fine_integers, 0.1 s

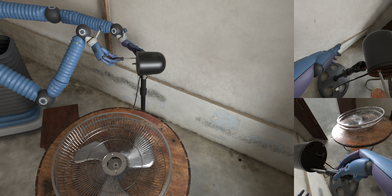R 915 -413 839, 79 7 -61, -19 -92 -35, 16, tips 16 25 144, 23 53 142, 7 60 142, -9 35 58. L 1046 -357 763, -11 -87 -49, -88 -15 45, 5, tips 62 -120 84, 26 -137 132, -5 -143 138, -21 -132 135. Camera 765 -1476 1616, 23 65 -73, 96 -29 5
91505,-41310,83913,-25749,4902,-12456,1637,1567,2518,14436,2284,5345,14218,718,5964,14246,-895,3543,5806,104571,-35711,76261,17893,-11566,5446,488,6191,-12003,8367,2637,-13653,13242,-534,-14327,13803,-2063,-13217,13518

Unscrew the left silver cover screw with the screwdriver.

91607,-41275,83774,-27381,3874,-13122,105,1955,5115,14231,2087,4417,13822,617,4368,13403,-891,3461,5854,104580,-35695,76275,17893,-11567,5446,508,6155,-12075,8355,2634,-13657,13238,-493,-14287,13849,-2084,-13279,13545
